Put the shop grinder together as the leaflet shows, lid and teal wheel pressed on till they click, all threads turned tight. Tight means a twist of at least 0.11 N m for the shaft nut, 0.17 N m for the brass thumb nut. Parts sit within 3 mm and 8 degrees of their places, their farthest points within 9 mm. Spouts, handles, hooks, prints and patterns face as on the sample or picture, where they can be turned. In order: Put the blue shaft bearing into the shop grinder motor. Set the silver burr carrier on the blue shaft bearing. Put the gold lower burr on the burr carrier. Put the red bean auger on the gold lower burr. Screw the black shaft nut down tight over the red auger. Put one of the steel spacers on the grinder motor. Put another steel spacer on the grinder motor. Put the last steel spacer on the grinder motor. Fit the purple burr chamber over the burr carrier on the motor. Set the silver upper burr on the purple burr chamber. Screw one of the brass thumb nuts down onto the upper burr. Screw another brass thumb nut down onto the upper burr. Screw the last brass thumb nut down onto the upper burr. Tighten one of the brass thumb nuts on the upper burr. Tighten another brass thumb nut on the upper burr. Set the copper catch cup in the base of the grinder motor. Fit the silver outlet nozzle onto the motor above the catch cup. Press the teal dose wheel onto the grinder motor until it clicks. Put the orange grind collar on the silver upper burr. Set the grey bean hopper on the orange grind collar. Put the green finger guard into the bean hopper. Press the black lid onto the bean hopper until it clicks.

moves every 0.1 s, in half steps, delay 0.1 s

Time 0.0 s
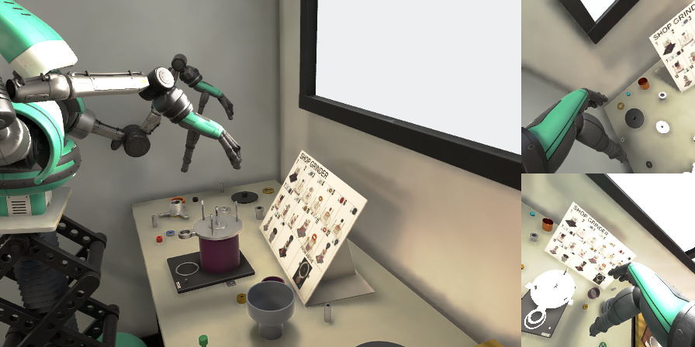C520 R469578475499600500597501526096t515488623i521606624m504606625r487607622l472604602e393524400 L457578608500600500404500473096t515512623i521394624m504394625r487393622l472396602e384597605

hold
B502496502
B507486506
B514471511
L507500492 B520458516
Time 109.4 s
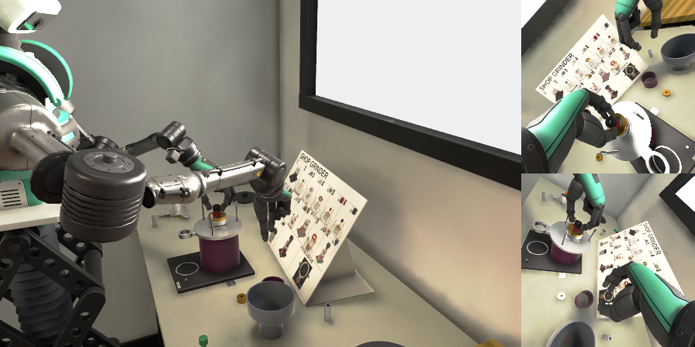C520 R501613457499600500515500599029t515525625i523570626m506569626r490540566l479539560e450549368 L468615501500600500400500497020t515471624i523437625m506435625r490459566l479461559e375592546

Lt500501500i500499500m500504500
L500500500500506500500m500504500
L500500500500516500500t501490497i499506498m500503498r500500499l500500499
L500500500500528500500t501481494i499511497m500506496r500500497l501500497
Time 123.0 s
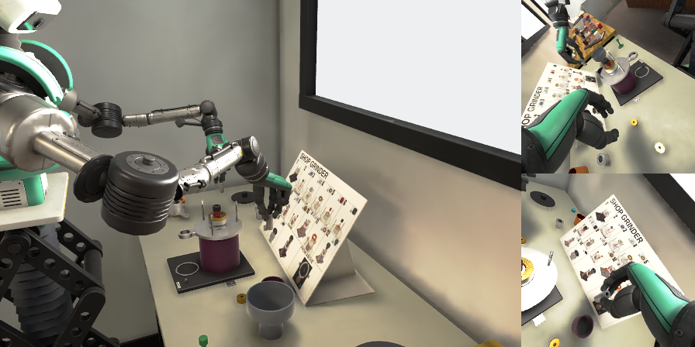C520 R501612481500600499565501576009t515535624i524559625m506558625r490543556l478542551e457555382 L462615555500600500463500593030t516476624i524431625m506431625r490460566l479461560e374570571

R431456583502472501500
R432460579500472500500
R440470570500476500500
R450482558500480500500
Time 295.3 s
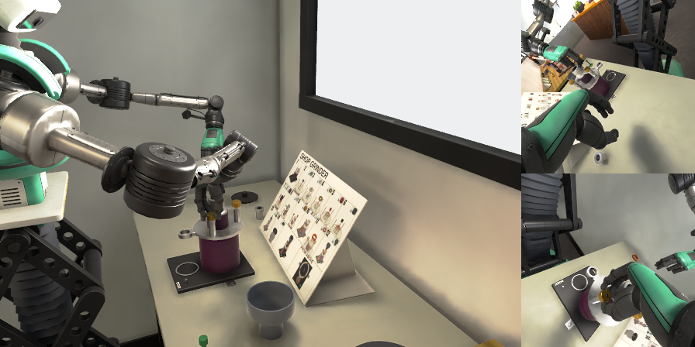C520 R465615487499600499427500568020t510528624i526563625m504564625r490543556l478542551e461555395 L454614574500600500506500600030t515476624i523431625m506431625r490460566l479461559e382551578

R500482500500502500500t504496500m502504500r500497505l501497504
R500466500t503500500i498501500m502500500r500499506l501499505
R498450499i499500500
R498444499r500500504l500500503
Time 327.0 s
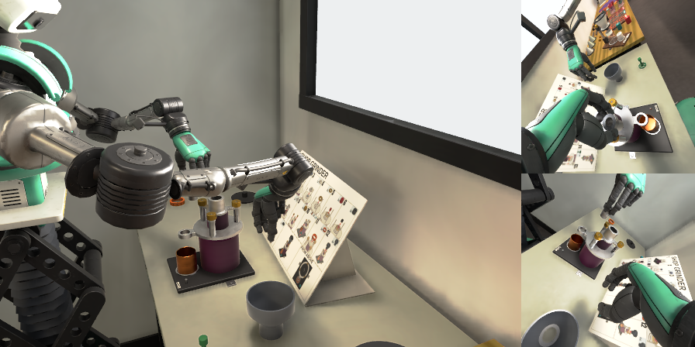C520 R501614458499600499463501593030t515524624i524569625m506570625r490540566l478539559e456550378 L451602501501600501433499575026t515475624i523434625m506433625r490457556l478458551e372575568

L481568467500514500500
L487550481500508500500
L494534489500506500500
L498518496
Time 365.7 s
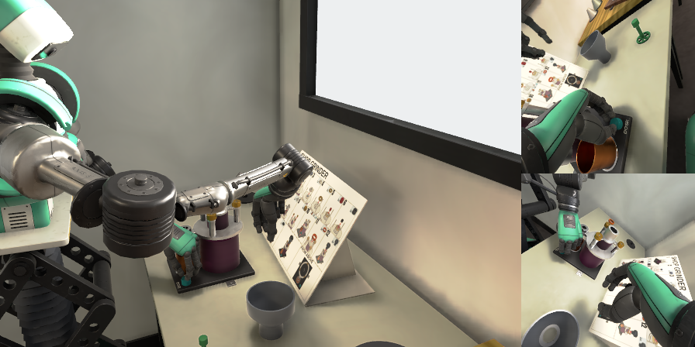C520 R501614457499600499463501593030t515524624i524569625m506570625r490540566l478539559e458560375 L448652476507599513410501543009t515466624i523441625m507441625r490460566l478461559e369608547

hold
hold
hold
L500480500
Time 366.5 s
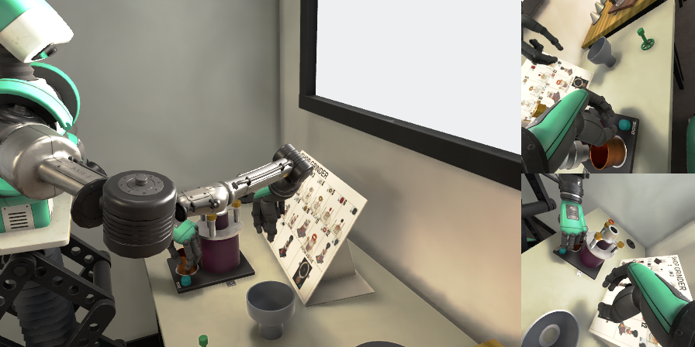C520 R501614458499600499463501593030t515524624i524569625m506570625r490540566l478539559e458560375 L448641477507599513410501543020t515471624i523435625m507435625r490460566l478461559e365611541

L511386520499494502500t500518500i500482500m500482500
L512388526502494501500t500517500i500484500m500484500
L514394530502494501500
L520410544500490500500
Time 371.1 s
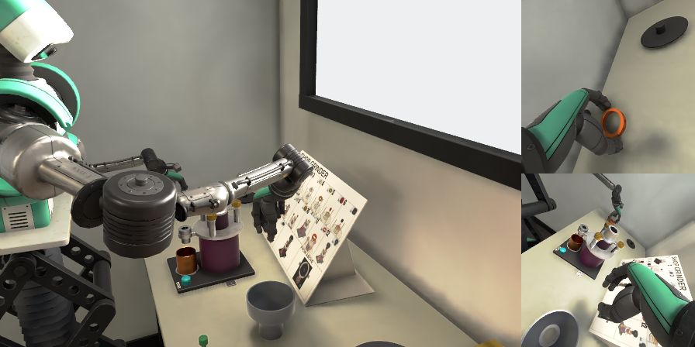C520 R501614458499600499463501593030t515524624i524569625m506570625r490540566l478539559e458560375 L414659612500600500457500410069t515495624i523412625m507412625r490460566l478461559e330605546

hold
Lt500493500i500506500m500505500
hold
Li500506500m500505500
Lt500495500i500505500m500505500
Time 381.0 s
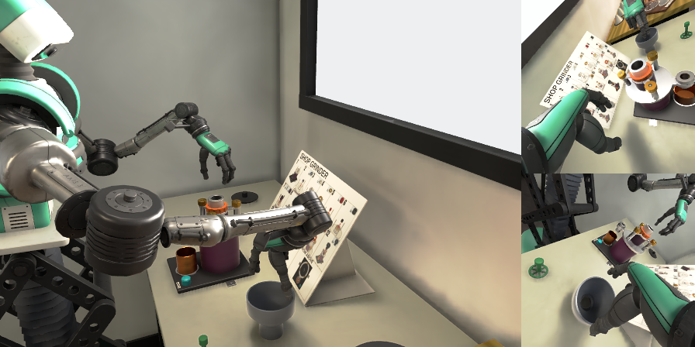C520 R502630433499600500440500580096t515488623i524605624m507607626r490540566l478539559e454563371 L463609541500600500414500552060t515491624i524416625m507416625r490460566l479460559e370598561

L491522574500516500500
L495520549500512500500
L495516530502508501500
L498510514
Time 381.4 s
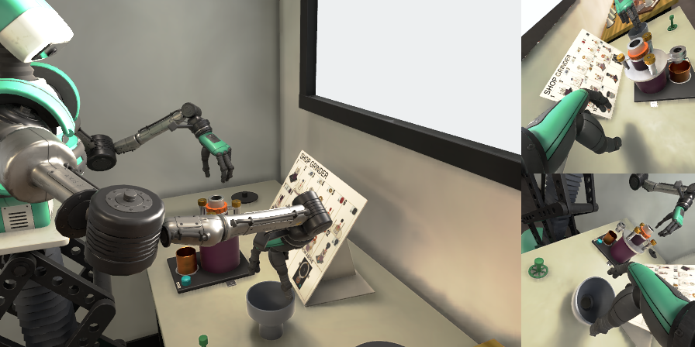C520 R502630433499600499440500580096t515488623i524605624m507607626r490540566l478539559e454563371 L462614554500600499420501561060t515491624i524416625m507416625r490460566l479461560e367596565

hold
hold
hold
hold
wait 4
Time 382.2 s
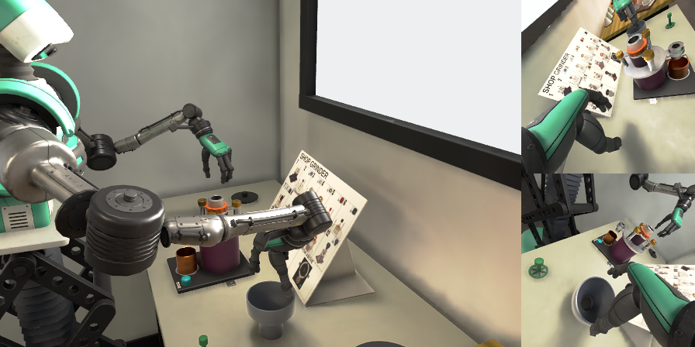C520 R502630433499600499440500580096t515488623i524605624m507607626r490540566l478539559e454563371 L462614556500600500421500561060t515491624i524416625m507416625r490460566l479461560e367595565

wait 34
Rt501497499i499504498m500501499r500500501
Rt501489496i499512494m499507496r499501511l501499504
Rt499482490i498519488m498516490r497520539l500504527
Rt500480485i498518486m498519486r496561546l495535545
Rt501485487i498514488r497584527l489576528
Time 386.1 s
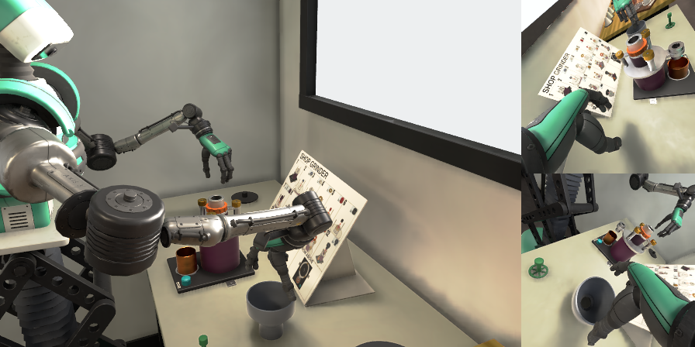C520 R502630433499600499440500580096t515474617i523620616m505617619r489547593l481539576e454563371 L462614556500600500421500561060t515491624i524416625m507416625r490460566l479461560e367595565

Rt499493492m499510492r500566503l491578501
Rt500497497
Rr501514493l501515487
R500500500t500502501i500497502m500497502r500503500l503498502
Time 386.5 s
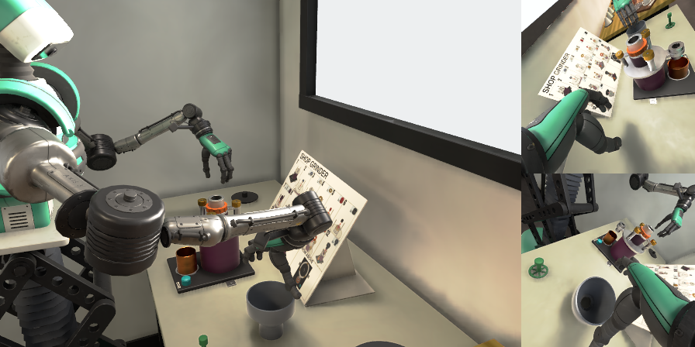C520 R502630433499600499440500580096t515464607i521630607m504630609r487623608l469619590e454563371 L462614556500600500421500561060t515491624i524416625m507416625r490460566l479461560e367595565

R500514500t500508506i500491507m500491507r500497505
R500530500t500511509i500490508m500491507r500493506l501500500
R499546502t500506505i500498501m500499500r500497503
R499550502t500497499i500500501m500499501r500498501l500499501e504512511
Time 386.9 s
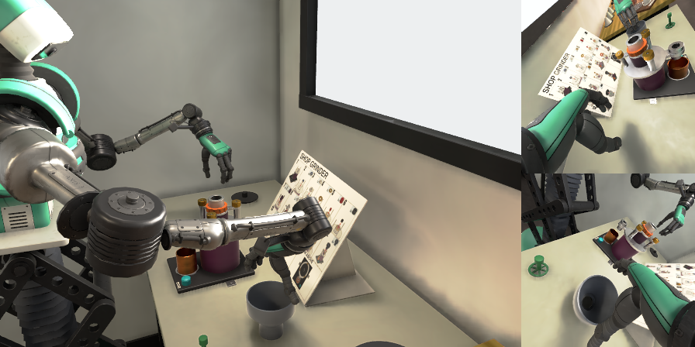C520 R502634433499600499440500580096t515472613i521621614m504622615r487622612l472617592e454564372 L462614556500600500421500561060t515491624i524416625m507416625r490460566l479461560e367595565

R498544499t500499500i500496503m500496503r500497502
R500530500t500501501i500496504m500496504
R500516500t500504502i500495503m500496503
Rt500504502r500499501
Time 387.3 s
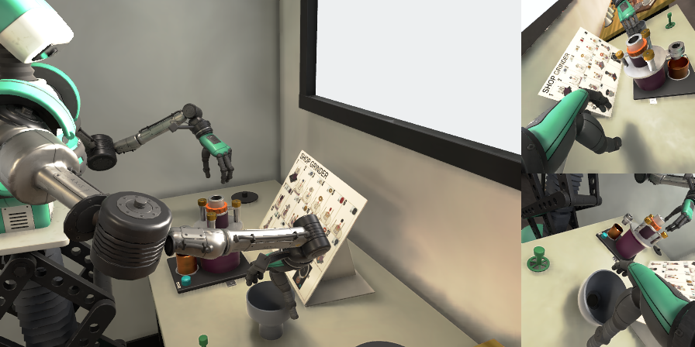C520 R502642433499600499440500580096t515472614i521619616m504620617r488620614l472616594e454567374 L462614556500600500421500561060t515491624i524416625m507416625r490460566l479461560e367595565

Rt500504502i500496502m500498501
Rt500513506i500491504m500495502r500493505l500494505
Rt500502501i500497502m500496503r500496503l500496503
Rt500502501i500498502m500496503r500494503l500495504
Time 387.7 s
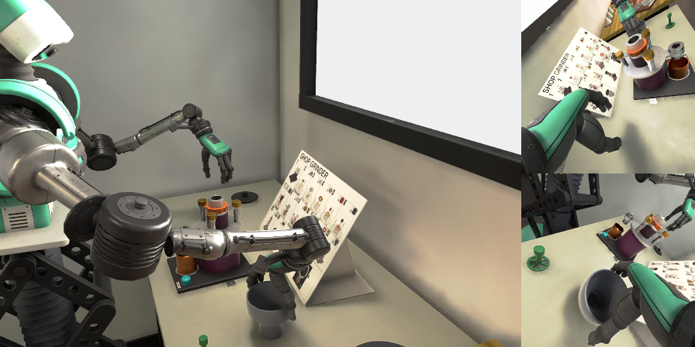C520 R502642433499600499440500580096t515481618i521612619m504616619r488616617l472613596e454567374 L462614556500600500421500561060t515491624i524416625m507416625r490460566l479461560e367595565

Rt500499500i500500501m500497503r500494503l500494504
Rt500501501i500497502m500495503l500492505
Rt500502502i500496503m500495503r500496503
Rt500502502i500496503m500495503r500496502l500496503
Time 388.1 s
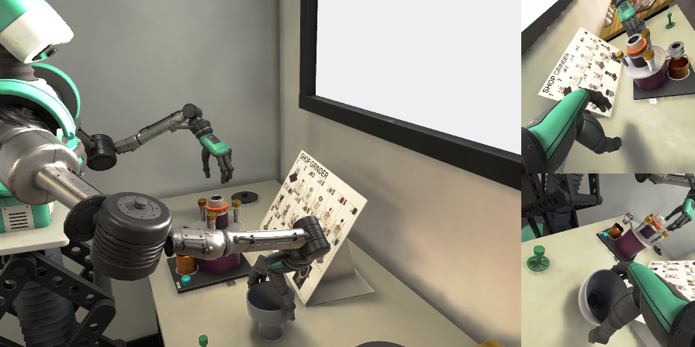C520 R502642433499600499440500580096t515481619i521611621m504611623r488609620l473602604e454567374 L462614556500600500421500561060t515491624i524416625m507416625r490460566l479461560e367595565

Rt500504503i500494503m500495502r500495501l500495502
Rt500506503i500499500m500494501r500494500
Rt500503501m500494500r500495500l499504498
Rt501502500m500495500r500495500l499503499
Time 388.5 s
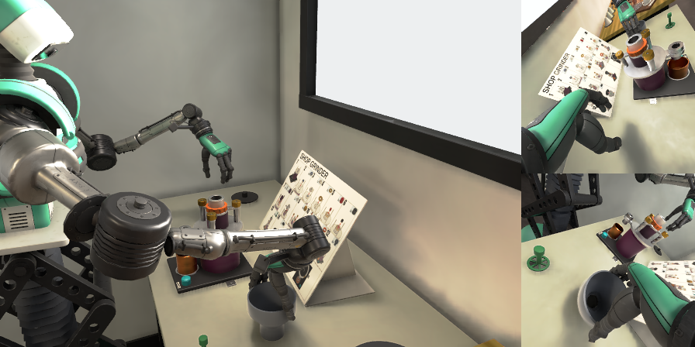C520 R502642433499600499440500580096t515482621i521609623m504604625r488603621l473596606e454567374 L462614556500600500421500561060t515491624i524416625m507416625r490460566l479461560e367595565

Rt500507502i500496501m500499500r500498500l500503499
Rt500521506i500489504m500495501
Rt500535506i500483505m500491501
Rt501540505i499481505m500488501
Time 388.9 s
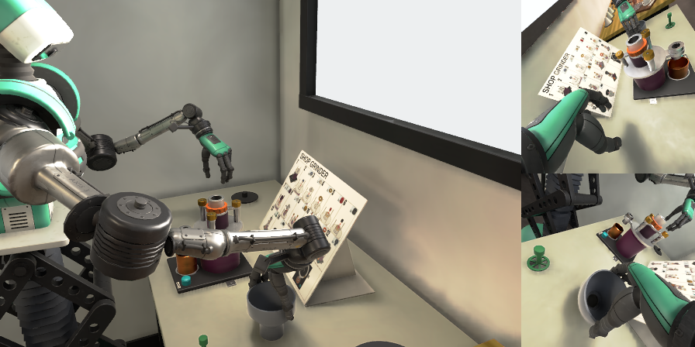C520 R502642433499600499440500580096t515486622i521608623m504604625r488600621l472600605e454567374 L462614556500600500421500561060t515491624i524416625m507416625r490460566l479461560e367595565

R499502502500500500500t501539504i499479505m500487501
Rm500486501r500495501
Rt501536503i499478505m501485501
hold
hold
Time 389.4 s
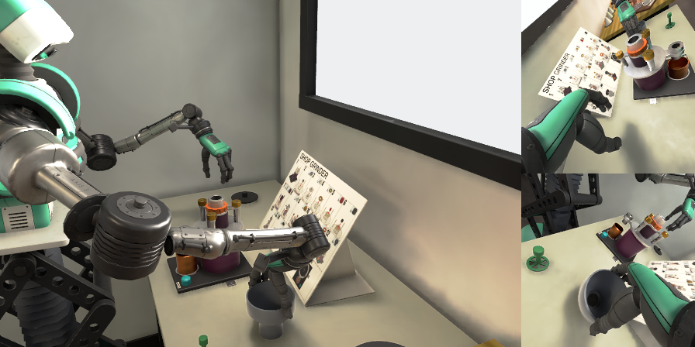C520 R502642433499600499440500580096t515488623i521608623m504604625r487600622l472600605e454567374 L462614556500600500421500561060t515491624i524416625m507416625r490460566l479461560e367595565

R499486502500502500500
R495466506500504500500
R488440526500512500500
R475426547500520500500
R467418564500528500500
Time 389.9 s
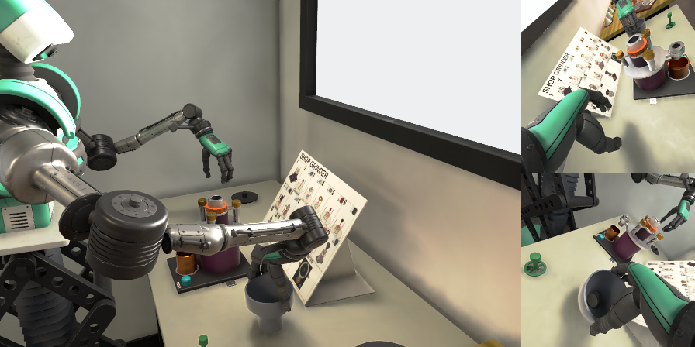C520 R501636435499600499443500582096t515489623i522607623m504605625r487600622l472600605e453565371 L462614556500600500421500561060t515491624i524416625m507416625r490460566l479461560e367595565

R461416570502534501500t499535504
R462418572502534501500
R463418574502534501500e499470489
R463418574500536500500
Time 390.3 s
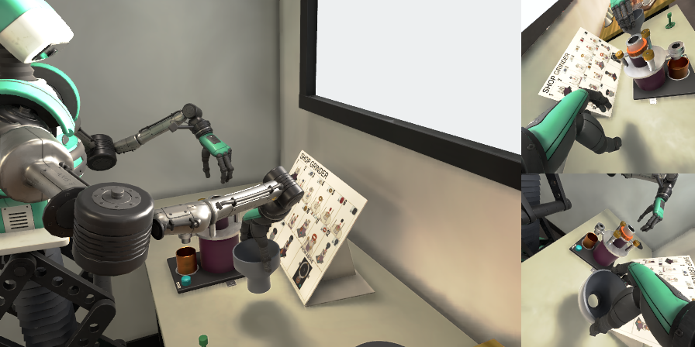C520 R494619449499600499462501592096t515488623i522607623m504604626r487600622l472600605e452560367 L462614556500600500421500561060t515491624i524416625m507416625r490460566l479461560e367595565

R460416574500536500500
R460418574502534501500
R462418575502534501500
R463418574502534501500
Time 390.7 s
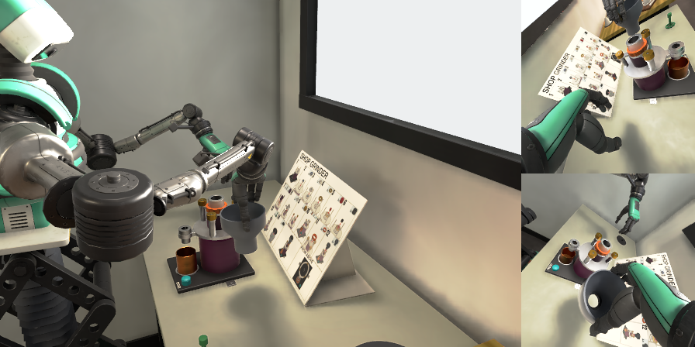C520 R487603464499600499486501599096t515488623i522607623m504604626r487600622l472600605e453555367 L462614556500600500421500561060t515491624i524416625m507416625r490460566l479461560e367595565

R462420572500536500500
R460436574500536500500
R460456577500536500500
R460476577502536501500e533488560
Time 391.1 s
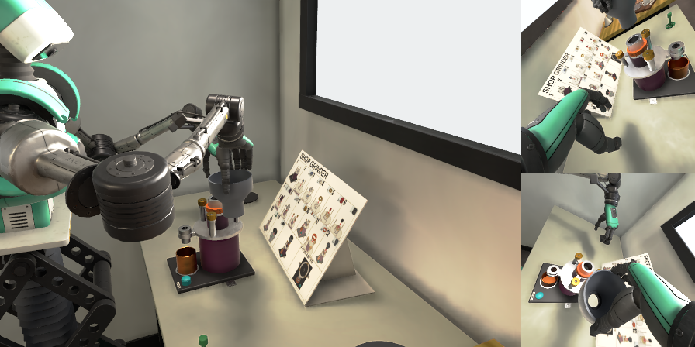C520 R479587479500600499510501599096t515488623i522607623m504604626r487600622l472600605e459552375 L462614556500600500421500561060t515491624i524416625m507416625r490460566l479461560e367595565

R460490577502536501500e531490566
R464500569503532500500e526496565
R469504558501528498500
R477510539500520500500
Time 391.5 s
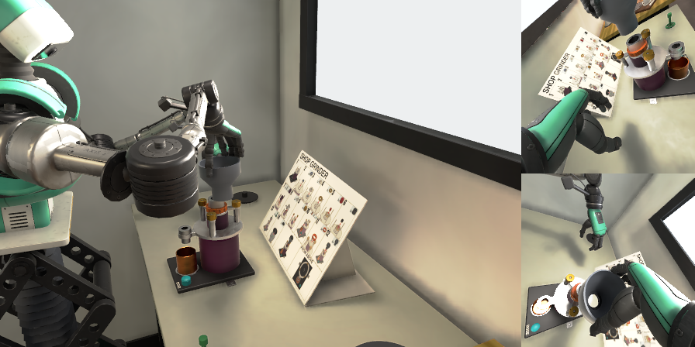C520 R471584495499600500534501594096t515488623i522607623m504604626r487600622l472600605e465550388 L462614556500600500421500561060t515491624i524416625m507416625r490460566l479461560e367595565

R485508527500514500500t499534504i497480505m501485501r502496501
R492508512
R496504505
Ri498479504r501494501
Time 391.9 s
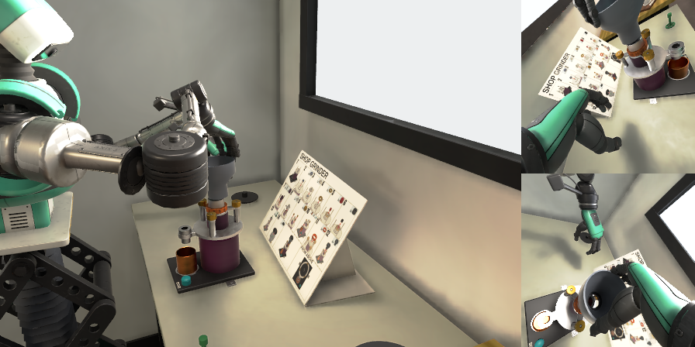C520 R468586501499600499544501590096t514488623i521608623m504604626r488600622l472600605e467551395 L462614556500600500421500561060t515491624i524416625m507416625r490460566l479461560e367595565

hold
hold
R500500500502500501500
R497502500505500504500
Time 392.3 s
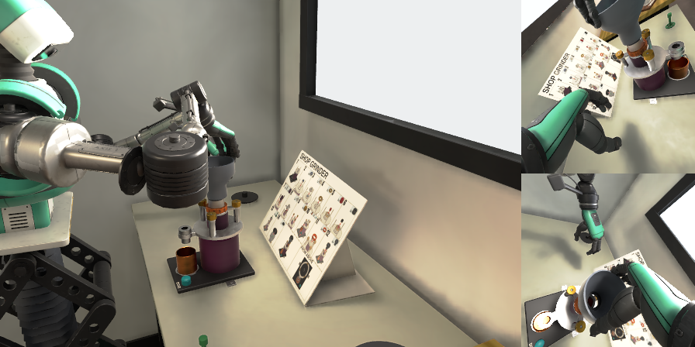C520 R468587501499600499544501590096t514488623i521606624m503604626r488600622l472600605e467551395 L462614556500600500421500561060t515491624i524416625m507416625r490460566l479461560e367595565

R494506500503500505500
R496508499502500504500
R497510500
R498512499
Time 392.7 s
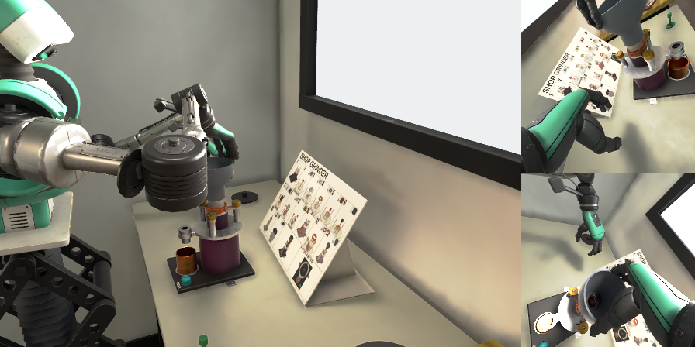C520 R467588501496600501544500590096t514488623i521606624m504604626r488600622l472600605e467552394 L462614556500600500421500561060t515491624i524416625m507416625r490460566l479461560e367595565

R498514499
R500498500500500500500
R503498500
hold
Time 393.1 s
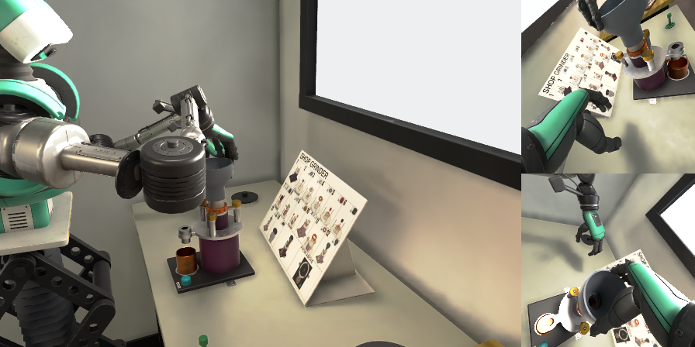C520 R466588501497600502544500590096t514488623i521606624m503604626r487600622l472600605e467552394 L462614556500600500421500561060t515491624i524416625m507416625r490460566l479461560e367595565

hold
R498500499
hold
hold
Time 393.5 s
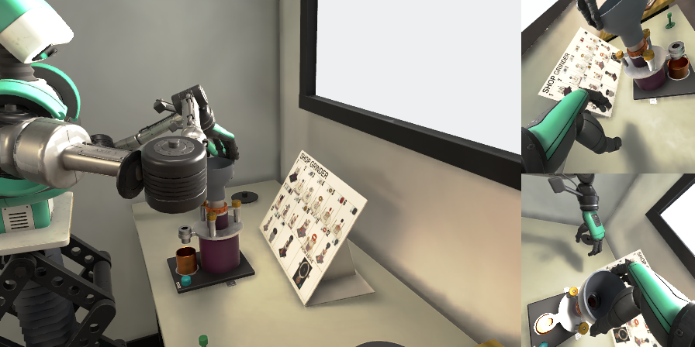C520 R467588501497600502544500590096t514488623i521606623m504604626r488600622l472600605e467553394 L462614556500600500421500561060t515491624i524416625m507416625r490460566l479461560e367595565

R501500498
R501502496
R501502498
R502500501
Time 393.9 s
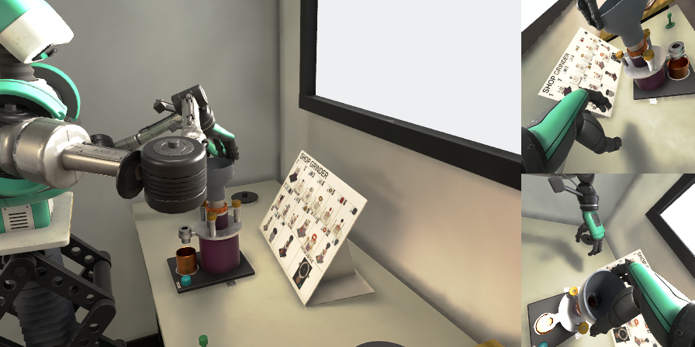C520 R467588501497600502544500590096t514488623i521606623m504604626r488600622l472600605e467553394 L462614556500600500421500561060t515491624i524416625m507416625r490460566l479461560e367595565

R502500504
R499502504
R496502502
R496500499
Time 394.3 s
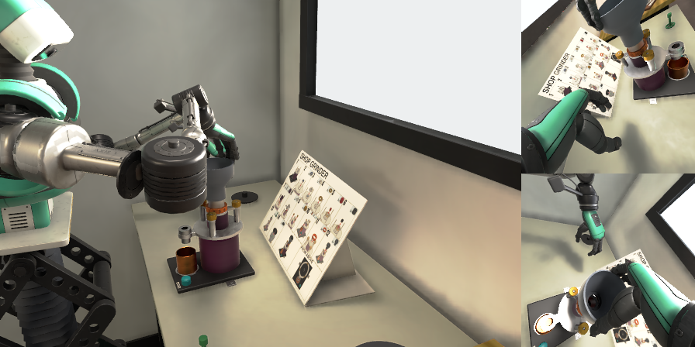C520 R467588501497600502544500590096t514488623i521606624m504604626r488600622l472600605e467553394 L462614556500600500421500561060t515491624i524416625m507416625r490460566l479461560e367595565

R497500497t499533504i497482504m502485501
R498500496
R501500496
R503500497
